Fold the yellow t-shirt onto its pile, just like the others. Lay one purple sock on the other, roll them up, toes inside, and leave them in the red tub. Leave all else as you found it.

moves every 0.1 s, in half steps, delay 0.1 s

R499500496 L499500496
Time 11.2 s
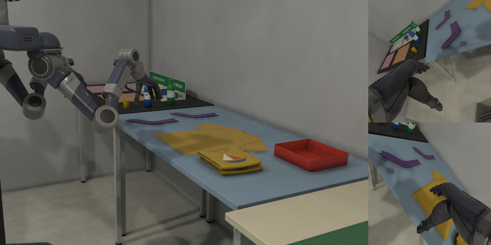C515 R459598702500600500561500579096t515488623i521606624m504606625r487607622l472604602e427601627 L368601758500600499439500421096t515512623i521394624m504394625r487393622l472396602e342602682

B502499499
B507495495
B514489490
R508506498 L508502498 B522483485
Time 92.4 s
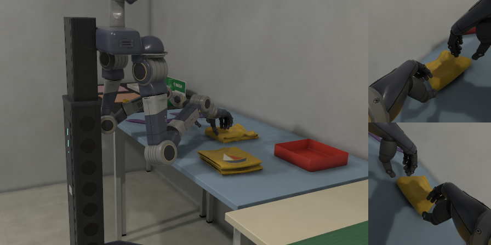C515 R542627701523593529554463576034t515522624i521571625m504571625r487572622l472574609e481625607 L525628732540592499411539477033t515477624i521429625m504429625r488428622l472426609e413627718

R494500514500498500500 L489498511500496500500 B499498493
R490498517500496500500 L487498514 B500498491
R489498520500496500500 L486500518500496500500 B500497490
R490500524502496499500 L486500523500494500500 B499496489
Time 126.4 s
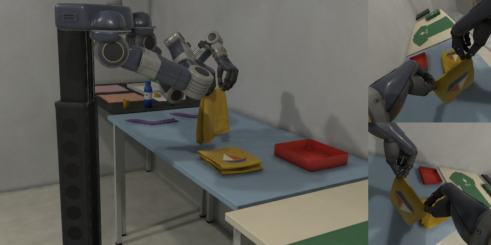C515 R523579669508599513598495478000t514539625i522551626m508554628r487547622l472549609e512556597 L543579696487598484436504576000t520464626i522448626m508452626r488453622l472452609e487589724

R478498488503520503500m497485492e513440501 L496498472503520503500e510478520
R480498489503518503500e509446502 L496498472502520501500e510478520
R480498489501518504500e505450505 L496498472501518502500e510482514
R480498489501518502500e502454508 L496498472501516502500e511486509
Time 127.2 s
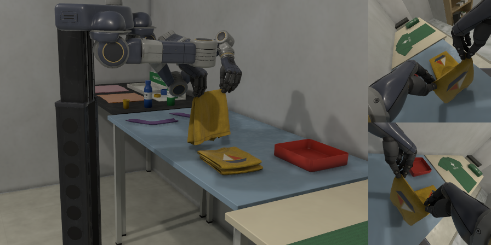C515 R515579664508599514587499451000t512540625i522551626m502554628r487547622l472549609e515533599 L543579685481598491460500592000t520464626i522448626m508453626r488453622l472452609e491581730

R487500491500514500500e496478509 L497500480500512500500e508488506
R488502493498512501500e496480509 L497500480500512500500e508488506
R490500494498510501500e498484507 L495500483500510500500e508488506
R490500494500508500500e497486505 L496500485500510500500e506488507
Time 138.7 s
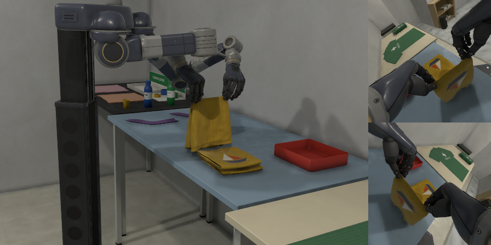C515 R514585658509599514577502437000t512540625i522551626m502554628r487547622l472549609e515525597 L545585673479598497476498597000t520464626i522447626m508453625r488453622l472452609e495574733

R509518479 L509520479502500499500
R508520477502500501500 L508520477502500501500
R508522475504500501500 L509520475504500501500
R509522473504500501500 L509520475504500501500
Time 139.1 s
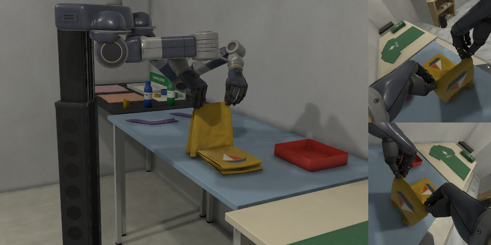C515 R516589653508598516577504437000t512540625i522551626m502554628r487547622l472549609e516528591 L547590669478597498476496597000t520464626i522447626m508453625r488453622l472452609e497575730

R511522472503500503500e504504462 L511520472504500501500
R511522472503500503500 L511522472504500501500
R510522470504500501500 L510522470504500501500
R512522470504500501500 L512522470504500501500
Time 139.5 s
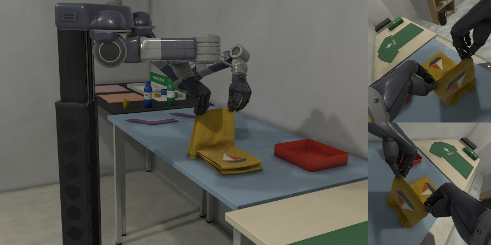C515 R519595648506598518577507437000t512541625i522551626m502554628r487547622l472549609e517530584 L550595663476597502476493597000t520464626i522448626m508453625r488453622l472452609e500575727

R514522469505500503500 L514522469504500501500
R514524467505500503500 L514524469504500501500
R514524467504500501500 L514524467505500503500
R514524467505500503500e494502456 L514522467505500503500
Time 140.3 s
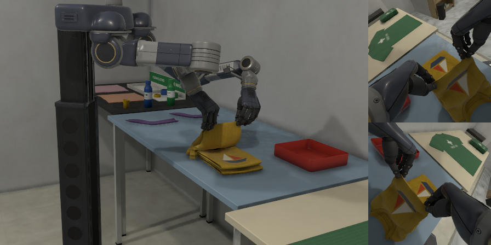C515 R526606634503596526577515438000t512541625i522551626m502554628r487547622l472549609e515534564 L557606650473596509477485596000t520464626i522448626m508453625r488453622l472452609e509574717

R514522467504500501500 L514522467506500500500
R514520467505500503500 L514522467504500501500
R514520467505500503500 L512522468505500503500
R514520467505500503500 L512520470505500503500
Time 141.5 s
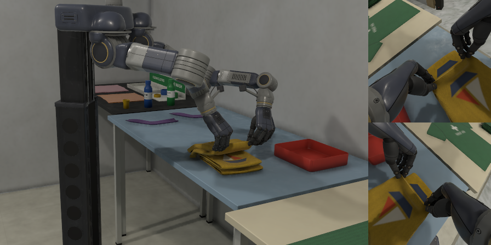C515 R536619614497593537575526440000t512541625i522551626m502553627r487547622l472549609e504539539 L566620630467592520479472594000t520464626i522447626m508453625r488453622l472452609e521567693

R509510479502500501500e487500483 L509510479
R509508479502502501500e490494486 L507508481502500501500
R507506481502500501500 L508506483
R506506484502500501500 L506506484502500499500
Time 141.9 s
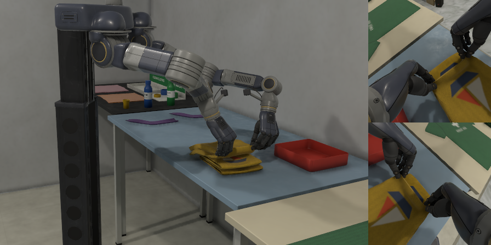C515 R538622609496592540575529440000t512541625i522551626m502553627r487547622l472549609e500539535 L569622625466591523480469593000t520464626i522447626m508453625r488453622l472452609e523564685

R506506486 L504504486
R505504488502500499500 L505502488502500499500
R503502489 L504502491
hold
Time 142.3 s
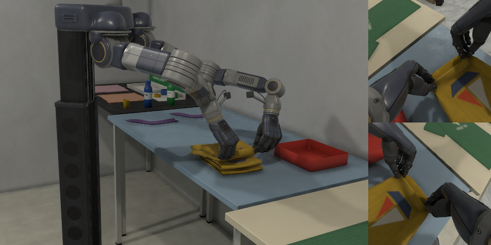C515 R540623606496591541575530441000t512541625i522551626m502553627r487547622l472549609e498539532 L571623621466591524480468593000t520464626i522447626m508453625r488453622l472452609e524562679

R498500501501500502500 L498500499500500500500
hold
hold
hold
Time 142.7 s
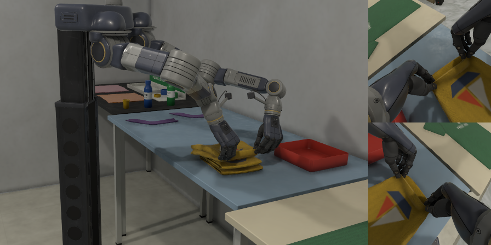C515 R540624605495591542574531441000t512541625i522551626m502553627r487547622l472549609e498540532 L571624620465591524480467592000t520464626i522447626m508453625r488453622l472452609e524561677

hold
L497498505
R499500502
hold
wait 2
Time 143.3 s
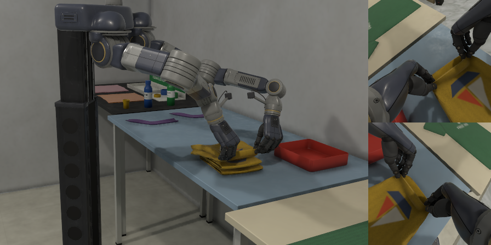C515 R540624605495591542574531441000t512541625i522551626m502553627r487547622l472549609e498540532 L571624621465591524480468592000t520464626i522447626m508453625r488453622l472452609e524561677

R499498498 L498498501
R501500498 L499500498
R501502496 L501500496
R502502493 L502500493
R502500493 L501500496
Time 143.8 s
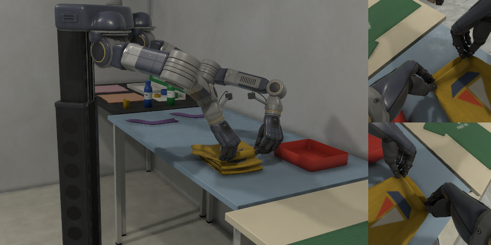C515 R541624605495591542574531441000t512541625i522551626m502553627r487547622l472549609e497540532 L572624620465591524480467592000t520464626i522447626m508453625r488453622l472452609e524560676

R501500496 L499500498
hold
hold
L496498501
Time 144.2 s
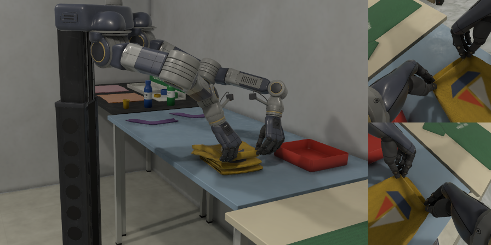C515 R541624604495591542574531441000t512541625i522551626m502553627r487547622l472549609e497540531 L572625619465591524480468592000t520464626i522447626m508453625r488453622l472452609e524559673

hold
Rt507534483i497482491l500501500 Lt499463482i497519492m497509495l500499500
Rt506522490i499493497m502495496r499507501l498507501 Lt498475489i498510496m497500498r499493501l499493501
R500500500498500499500t504496499i499511500m501509498r499519501l498517502 L498498501t495499497i499492500m497486501r499481501l498481502
R500498500497500497500t503477500i499523500m501523500r498527500l499524501 L498498501498500499500t495518499i499483499m498473501r499474500l500475500
R498498501495500497500t502473501i499523499m501518499r501520500l502522499 L496496501495500497500t495524500i499479498m498473501r500481500
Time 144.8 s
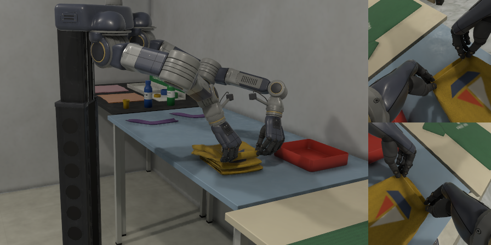C515 R542625604496591541574531441000t513542624i522554626m503556627r486554623l470555610e497540531 L573625619465591524480467592000t519462624i521444627m506449625r487446623l471444610e524559673

R498498501495500497500t500478500i499518499m501513499r502509499 L497496503495500497500i500482499m499484499r501492499
R498498501495500497500t500492499i499507499m500505498r502505499l502507499 L497498503495500497500t499508500i500491500m499494499r501494499l501493499
R498496501493500498500i500501500 L496498501493500498500
R500496500491500496500 L496496499491500496500
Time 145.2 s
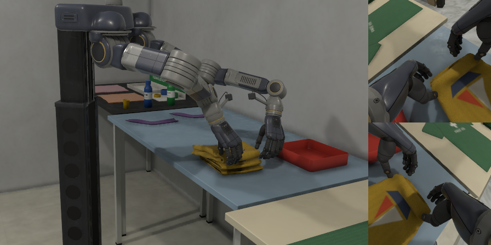C515 R542624603497592538575527440044t515517624i521577625m504575625r488573622l472577609e498540532 L573624619467592521479471594045t515484625i521423625m504424625r487428622l472424609e523561676

R500496500488500495500e515492517 L496494501488500495500r500498500
R498494501486500494500 L496494501486500494500
R499490504485500490500 L496490501483500492500
R501490504483500490500 L494490502483498492500
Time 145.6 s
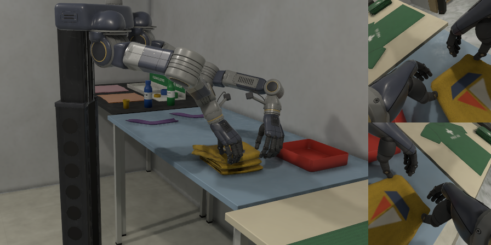C515 R542624603501595530576519438044t515517624i521576625m504576625r488576621l473579609e501538536 L573624618471595513479480596045t515483624i521423626m504424625r488423622l472421609e522565682

R501490504483500492500 L494490502485500492500
R500490506486500494500e520490528 L494492502486500494500
R500492506488500495500 L490492503488500493500
R498492507488500495500 L491490505488500493500
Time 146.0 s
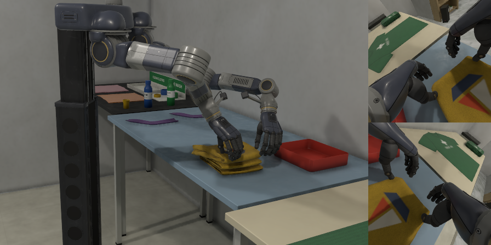C515 R543622603507598518577506436044t515517624i521576625m504576625r488576621l473579609e505537542 L572622617476597501477493597045t515483624i521423626m504424625r488423622l472421609e519570689

R498490509488500493500 L491490507488500495500
R498490509490500494500 L489490505489500497500
R498494507493500498500 L492494502493500498500
R499498502498500499500 L496498501
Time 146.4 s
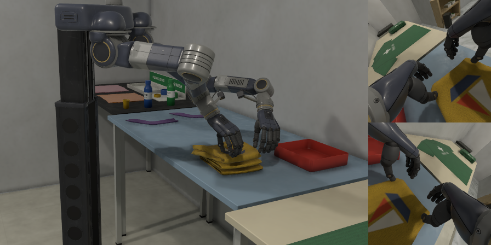C515 R543620604511599510577498436044t515517624i521576625m504576625r488576621l473579609e509536547 L571620618481598493477503597045t515483624i521423626m504424625r488423622l472421609e516575694

hold
hold
hold
hold
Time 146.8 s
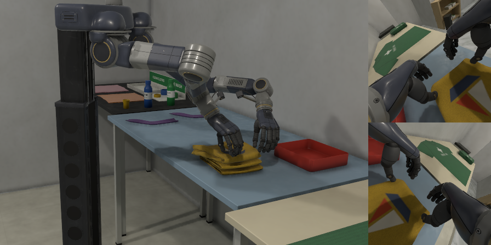C515 R543620605512599509577497436044t515517624i521576625m504576625r488576621l473579609e509536548 L571620618481598492477504597045t515483624i521423626m504424625r488423622l472421609e516575695

R497502505498500499500 L495502504498500499500
R496506507495500497500 L491506507497500497500
R496510509 L492508508497500497500e493506512
R496510507498500499500 L491510507498500499500
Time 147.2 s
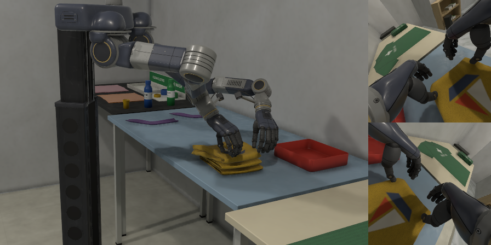C515 R543621605513599507577494436044t515517624i521576625m504576625r488576621l473579609e510537550 L570621619482598490477506597045t515483624i521423626m504424625r488423622l472421609e514577696

R497508505 L495508504
R497510503 L497510503498500501500
R496512501 L496512501
R498512501 L496512501
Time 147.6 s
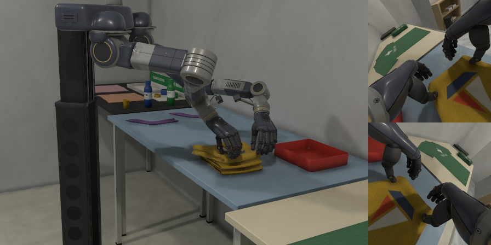C515 R543623606513599506577494436044t515517624i521576625m504576625r488576621l473579609e511539552 L569623620482598489477507597045t515483624i521423626m504424625r488423622l472421609e513578697

R498510501 L498510501
R498508501e503502510 L498508501
hold
R499500498 L498502499t501499500
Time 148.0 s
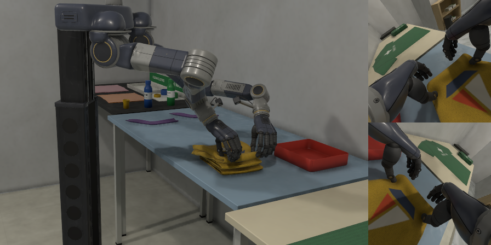C515 R543626607513599506577493436044t515517624i521576625m504576625r488576621l473579609e511541553 L569626620482598489477507597045t515483624i521423626m504424625r488423622l472421609e513579697

R501500496 L501500496
R502500493 L502500493
R504500491 L502500491
R503500489 L502498491
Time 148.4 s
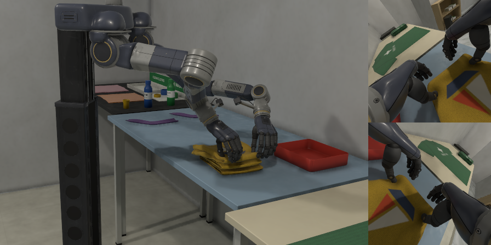C515 R543626606513599506577494436044t515517624i521576625m504576625r488576621l473579609e511540552 L570626619482598489477507597044t515483624i521423626m504424625r488423622l472421609e513578696

R503498489t500501501 L504498491
R504498491 L504500491
R502500493 L502500491t499499500
R502500493 L502498493
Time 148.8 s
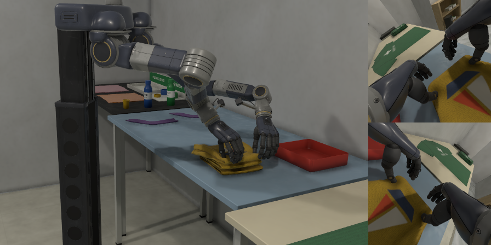C515 R544626603513599506577494436044t515517625i521576625m504576625r488576621l473579609e510540550 L571626617482598489477507597045t516483625i521423626m504424625r488423622l472421609e514577694

R500498494t499501500 L501498496
R501496496 L499496496
R499492498 L499492496
R499486498 L499486498
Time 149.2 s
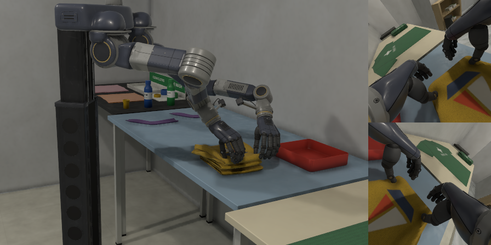C515 R545625602513599506577494436044t515517625i521576625m504576625r488576621l473579609e509539549 L572625616482598489477507597044t515483625i521423626m504424625r488423622l472421609e515577692

R498482499 L498480499
R498478501e500486500 L498478501
R498478501e500484500 L498478501
R498478501e501486502 L496478501
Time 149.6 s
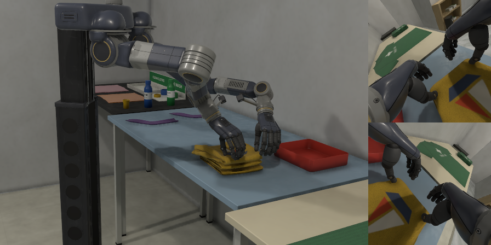C515 R545621602513599506577494436044t515518625i521576625m504576625r488576621l473579609e509537548 L572621615482598489477507597044t515482625i521423626m504424625r488423622l472421609e516575693

R497478503 L497478503
R495478504 L497476505502500499500
R495476504502500501500 L498474507
R493476506 L494476508502500501500
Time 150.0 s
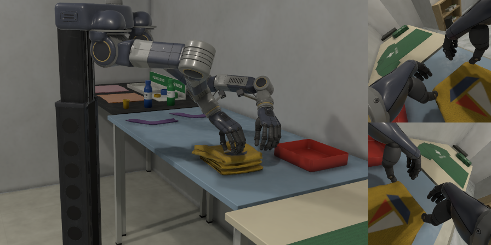C515 R545617602513599506577494436044t515518625i521576625m504576625r488576621l473579609e509534548 L572617616483598489477507597044t515482625i521423626m504424625r488423622l472421609e516574694

R492476508502500501500 L494476508505500503500
R492476508502500501500 L494476510
R493484504 L496484507
hold
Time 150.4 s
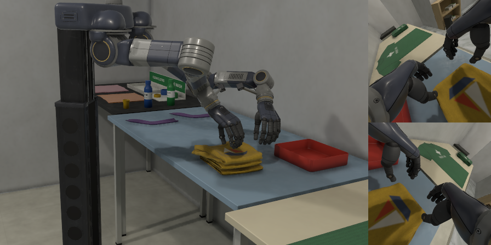C515 R543612604512599508577496436044t515518625i521576625m504576625r488576621l473579609e508532546 L571612618482598492477504597044t515482625i521423626m504424625r488423622l472421609e517572695

hold
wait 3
L498498499
hold
hold
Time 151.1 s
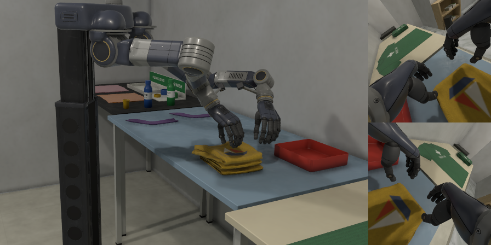C515 R543611604512599508577496436044t515518625i521576625m504576625r488576621l473579609e508531546 L571612618482598492477504597044t515482625i521423626m504424625r488423622l472421609e517572696

hold
R491498505t501502499i500499500r500496500l500496500e501496504 L498498509500498500500t500498500i500502500m500501500r500504500l500504500e501500498
R484498509502502501500t501509499i500496500m500499500e504498507 L497498518502496499500t501490498i500506499m500503499e500500515
R477500513502504501500t500503500i500497500m500497500r500497500l500499500e505504511 L497500526502496499500t500497500i500502500m500501500e500502521
R471498516501506502500t500505499i500497499m500499500l500499500 L498498530502494499500t501490498i500506499m500503499e495504520
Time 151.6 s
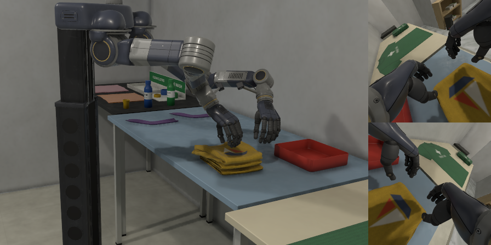C515 R542611605511599509576497436040t515520624i521575625m504576625r488574621l473576609e509531547 L571612619482598492476503597040t515480624i521426626m504425625r488426622l472424609e517572697

R466498518501506502500t501512498i500493499m500496500 L498498536502494499500t500502500i500500501m500502500e492506523
R462500521501506502500t500498500i500499500m500498500 L497498540502494499500t500497500i500503500m500501500
R461500523501508502500i500501501 L495498543502492499500t499505501i500498500m500501500
R460498528502508501500t499492501 L496498545502492499500
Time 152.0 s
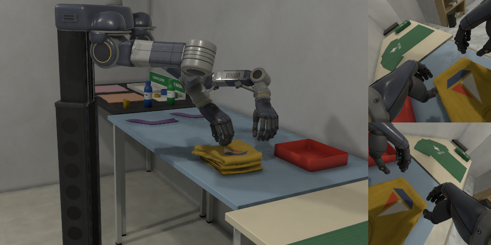C515 R535611609510599509573499432026t516529623i521569625m504573625r488573621l472575609e511533551 L571611627482598493471502596032t515475623i521429626m504427625r488427622l472425609e515574703

R461500530500508500500 L495500547502494499500
R461500530500510500500e514516542 L493500550502494499500
R461500532500510500500e512518544 L493500550502494499500
R462504534500510500500e511522547 L493500550501494498500
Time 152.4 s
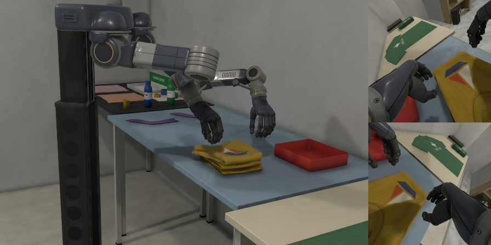C515 R526611615511599509568499427036t515521624i521572626m504573625r488573621l472575609e513538559 L570612638484598493466501594036t515478624i521427625m504428625r488427622l472425609e510577710

R464508533500510500500 L491504548501496498500
R465508533501508502500 L490508546502496499500
R467510532501508502500 L491510542502496499500
R471512529500508500500 L490512538501498498500
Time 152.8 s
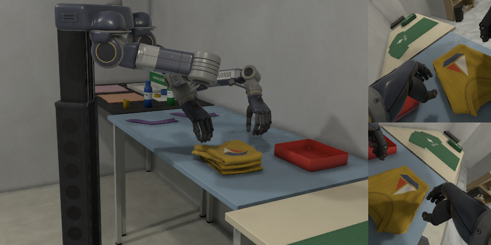C515 R518613623511599508563500422036t515521624i521572626m504573625r488573621l472575609e515543569 L569613649485599493462501593036t515478624i521427625m504428625r488427622l472425609e505580716

R476512525500506500500 L491512534501498498500
R479510522500506500500 L492510529501498498500e484504517
R482508517500506500500 L492508523
R487506514 L493506519
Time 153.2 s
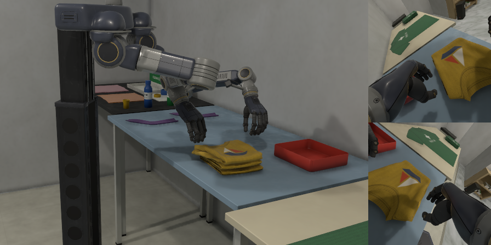C515 R513615629511599507559500419036t515521624i521572626m504573625r488573621l472575609e515549578 L567616657487599494460501592036t515478624i521427625m504428625r488427622l472425609e500582720

R491504507
R496500501e501494504
hold
hold
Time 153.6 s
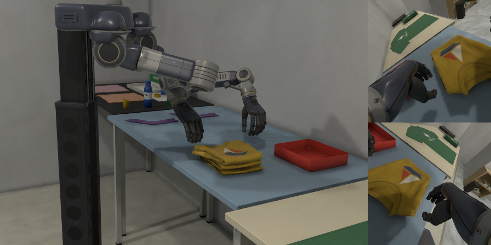C515 R511617631511599507557500418036t515521624i521572626m504573625r488573621l472575609e515550581 L567617660487599494460501592036t515479624i521427625m504428625r488427622l472425609e498583721

hold
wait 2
R499500496
hold
hold
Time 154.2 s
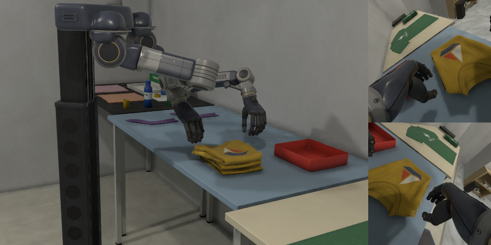C515 R512617631511599507558500418036t515521624i521572626m504573625r488573621l472575609e515549581 L567617660487599494460501592036t515479624i521427625m504428625r488427622l472425609e498583721

hold
Lt505498501i500496501m500499501
Lt529484498i501480500m500489502r500495501l500499500
Lt548464485i503456491m500466504r498475501l497491499
Lt547445468i505441477m500438490r497454495l493477494
Lt521438456i504454476m500439481r496442481l490462485
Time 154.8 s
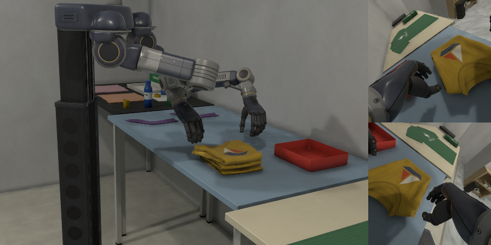C515 R512617631511599507558500418036t515521624i521572626m504573625r488573621l472575609e515549581 L567617660487599494460501592039t542465623i522407625m504415628r487420623l472423609e498583721

Lt493448460m500459480r497458480l492467483
Lt485469477i501491492r498478485l495476482
Lt491488491i500499499m501496497
Lt498498500i499516509m501507504r500502502l499495495
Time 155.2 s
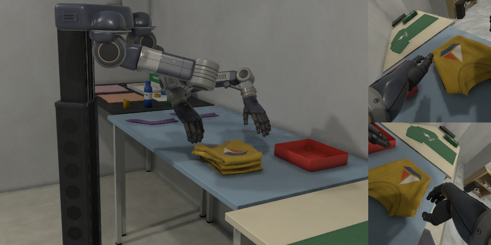C515 R512617631511599507558500418036t515521624i521572626m504573625r488573621l472575609e515549581 L567617660487599494460501592027t561399575i526361601m504353609r483362604l462383592e498583721

Lt502503503i498540513m501532512r502520510l501508506
Lt504505504i497549505m500552506r503543511l504528512
Li498540495m500551497r503551500l506544507
Lt504504502i499520493m500530493r502540492l506540497
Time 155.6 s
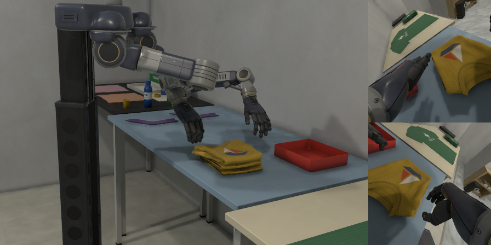C515 R512617631511599507558500418036t515521624i521572626m504573625r488573621l472575609e515549581 L567617660487599494460501592000t560399576i524398613m505384620r485382614l462389595e498583721

Lt504503501i500507497l503523494
Lt502503502i500503498m500504497l501509497
Ll501504498
Rt504502501i500504500m500501501
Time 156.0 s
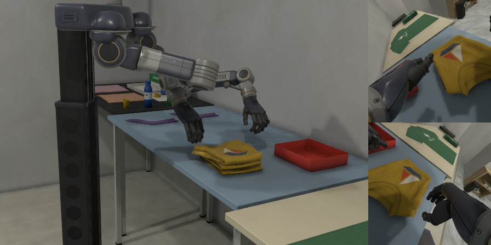C515 R512617631511599507558500418036t515521624i521572626m504573625r488573621l472575609e515549581 L567617660487599494460501592000t564403579i523418606m505414613r487422606l467429592e498583721

Rt529516498i501523499m500511502r499505501l500501500
Rt548536486i503545492m500534503r498522502l497508499
Rt548555468i505561475m500562490r497543496l493521495
Rt521562456i504544477m501561481r496556483l490536485
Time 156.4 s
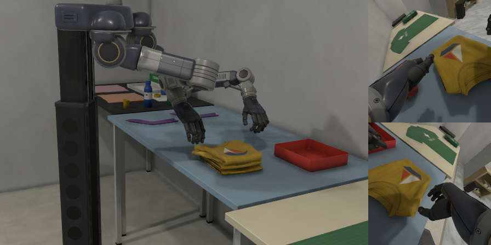C515 R512617631511599507558500418040t542535623i522594625m504585628r487580623l472577609e515549581 L567617660487599494460501592000t564405580i523419605m505416611r487422606l469431591e498583721

Rt495551461m501540480r497545480l491535481
Rt487530477i501509492l495523485
Ri501506494m500510491r499510491l498511491
Rt494504499r500506493l499507493
